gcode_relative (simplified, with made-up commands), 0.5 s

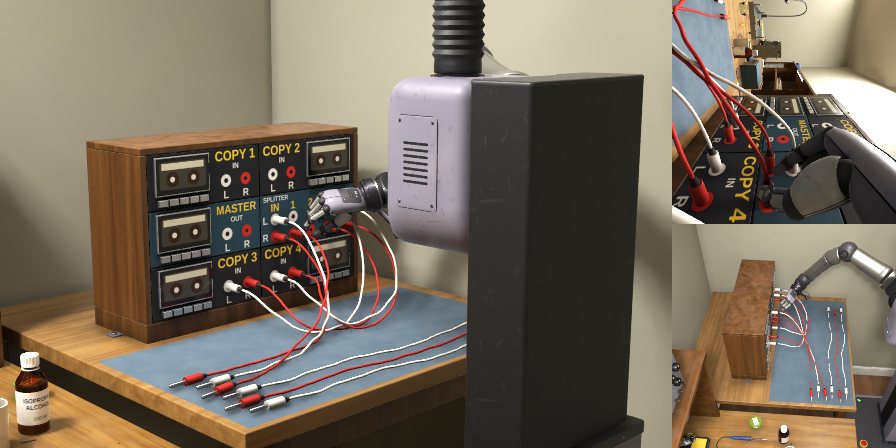R 595 -236 956, 68 29 -67, 1 91 40, 8, tips 15 24 105, 13 52 105, 5 37 55, -8 34 49. Base. Camera -802 1024 1334, 71 -68 -19, -69 -72 0

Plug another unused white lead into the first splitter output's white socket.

G91 G1 X-83.8 Y-45.8 Z-11.9 A-6.4 B3.5 C-25.0 S14.3
M100 (thumb) -1.1 0.8 0.0
M100 (middle) 0.0 -1.0 4.9
M100 (ring) 0.0 -0.1 2.8
